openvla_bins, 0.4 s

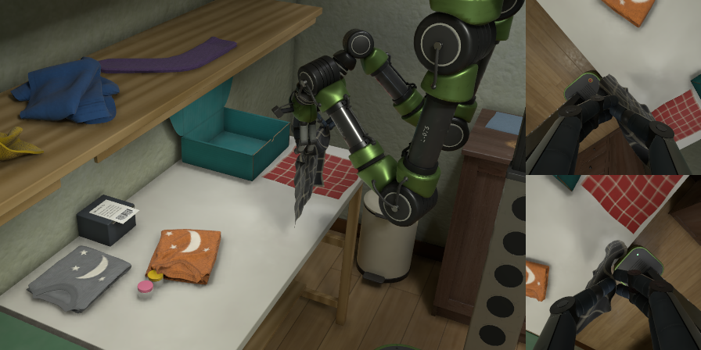R 175 -143 1764, -3 87 50, 95 -12 28, 0, tips 0 -7 142, 12 8 145, -12 9 145. L 97 -67 1628, -3 87 49, -33 -47 82, 0, tips 0 4 141, 12 -2 143, -12 -7 145. Base. Camera 1040, 3 -87 -49

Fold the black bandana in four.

128 131 130 128 128 128 0 128 128 128 128 128 128 128 128 128 127 131 130 128 128 128 0 128 128 128 128 128 128 128 128 128 128 128 128
